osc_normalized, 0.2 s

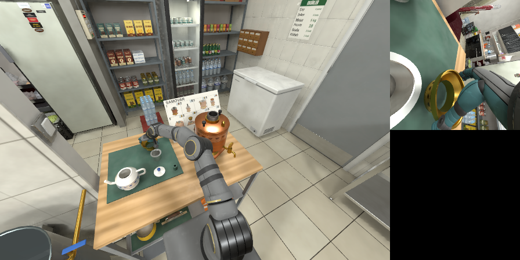R 694 147 917, 34 -19 -92, 48 88 -1, 81, tips 14 -20 98, 18 94 101, 3 93 104. Base. Camera 17 124 1559, 68 -31 -66, -42 -91 0

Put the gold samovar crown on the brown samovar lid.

[-0.012, -0.018, 0.213, 0.005, 0.000, -0.115, -1.00, 0.000, 0.000, 0.000, 0.000, 0.000, 0.000, 0.000, 0.000, 0.000, 0.000, 0.000, 0.000]
